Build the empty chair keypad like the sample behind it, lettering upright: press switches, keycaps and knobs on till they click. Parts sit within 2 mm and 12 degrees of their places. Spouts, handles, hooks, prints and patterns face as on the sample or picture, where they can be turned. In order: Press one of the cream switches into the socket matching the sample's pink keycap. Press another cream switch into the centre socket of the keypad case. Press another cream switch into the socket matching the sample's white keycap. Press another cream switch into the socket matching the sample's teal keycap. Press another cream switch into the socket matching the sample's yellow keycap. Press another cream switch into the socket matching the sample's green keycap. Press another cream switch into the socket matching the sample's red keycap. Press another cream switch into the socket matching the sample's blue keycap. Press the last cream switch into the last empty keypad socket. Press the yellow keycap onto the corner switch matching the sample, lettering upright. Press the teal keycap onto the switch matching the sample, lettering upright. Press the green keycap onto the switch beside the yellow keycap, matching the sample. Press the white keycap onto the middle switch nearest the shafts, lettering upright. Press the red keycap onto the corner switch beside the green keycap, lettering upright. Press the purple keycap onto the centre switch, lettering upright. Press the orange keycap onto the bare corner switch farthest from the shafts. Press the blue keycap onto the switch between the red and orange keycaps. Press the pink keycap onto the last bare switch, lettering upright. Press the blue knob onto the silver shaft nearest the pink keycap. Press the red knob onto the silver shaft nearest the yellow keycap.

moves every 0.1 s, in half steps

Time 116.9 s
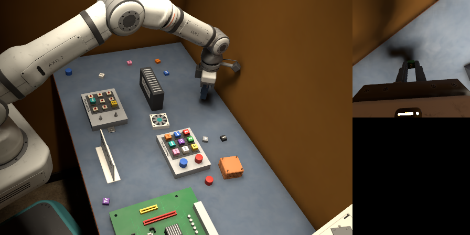C546 R552708488500600500491500400017e481608445

R443440490500486500500
R425446485499484502500
R411456484499484502500
R405464483500486500500
R402470481500486500500
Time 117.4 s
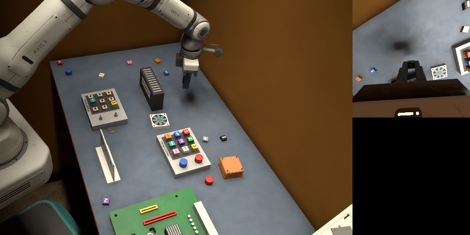C546 R532695484501600500505500400017e466586441

R401478483499484502500
R401484483499484502500
R401490483499486502500
R399494482499486502500
R399498482500486500500
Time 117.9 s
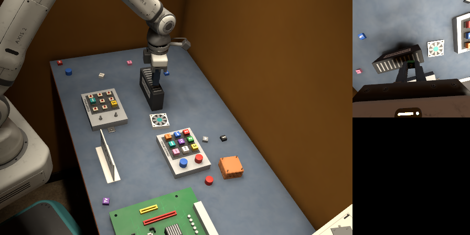C546 R505691480500600500519500402017e450572436

R399502482500486500500
R399508482501484503500
R404516482501484503500
R414526484499486502500
R427532486500486500500
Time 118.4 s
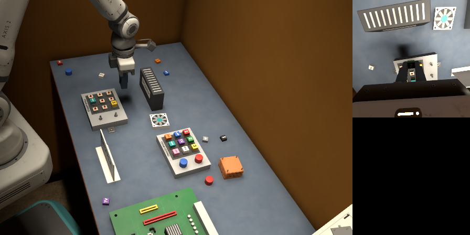C546 R479695475500600500532500405017e437564434

R450538491500488500500
R471540494500490500500
R487534499
R496526500
R500512500
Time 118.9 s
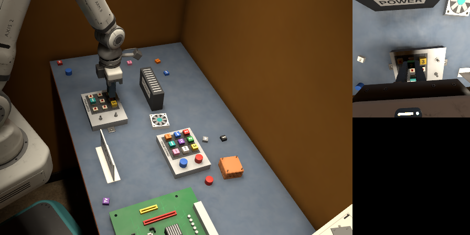C546 R471704474500600500539500408017e438566438

hold
hold
hold
R500506500
R500514500
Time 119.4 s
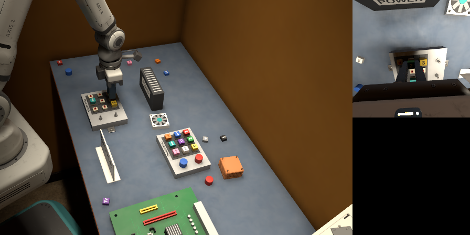C546 R471706474500600500539500408017e439567438

R500520500
R500520500
R500512500
hold
hold
R500512500
